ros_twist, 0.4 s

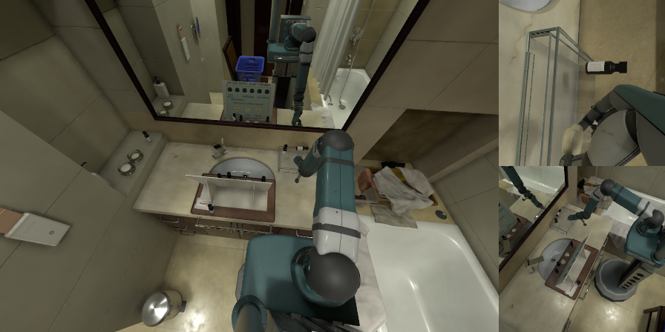R 686 -75 870, 37 -53 -77, 81 58 0, 23, tips 15 20 124, 15 72 125, 6 44 71. Base. Head 8 55. Camera 11 183 1755, 57 8 -82, 14 -99 0

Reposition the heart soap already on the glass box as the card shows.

twist: {linear: {x: 0.064, y: 0.048, z: -0.017}, angular: {x: 0.00, y: 0.00, z: 0.09}}
gripper: {position: 0.020}
thumb: {thumb_x: 0.000, thumb_y: 0.000, thumb_z: 0.000}
index: {index_x: 0.000, index_y: 0.000, index_z: 0.000}
middle: {middle_x: 0.000, middle_y: 0.000, middle_z: 0.000}
cmd_vel: {linear: {x: 0.000, y: 0.000}, angular: {z: 0.000}}
head: {pan: 0.00, tilt: 0.00}
